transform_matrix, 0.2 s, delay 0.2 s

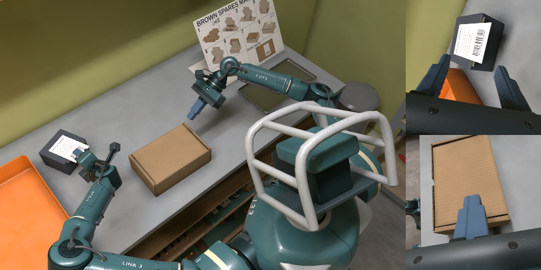R 553 -112 168, 3 76 -65, 100 -3 1, 0. L 657 247 133, 87 0 -50, -48 -23 -85, 60. Base. Camera -105 413 1131, 46 -41 -79, -65 -76 1
right matrix: 0.010 0.999 0.033 0.553 0.651 -0.031 0.759 -0.112 0.759 0.014 -0.651 0.168; gripper: 0.000
left matrix: 0.115 -0.482 0.868 0.657 -0.974 -0.227 0.003 0.247 0.195 -0.846 -0.496 0.133; gripper: 0.060
base: 0.000 0.000 0.000

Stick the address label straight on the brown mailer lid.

right matrix: 0.011 0.999 0.035 0.553 0.651 -0.033 0.758 -0.112 0.759 0.015 -0.651 0.168
left matrix: 0.091 -0.361 0.928 0.673 -0.985 -0.169 0.031 0.235 0.145 -0.917 -0.371 0.108; gripper: 0.030
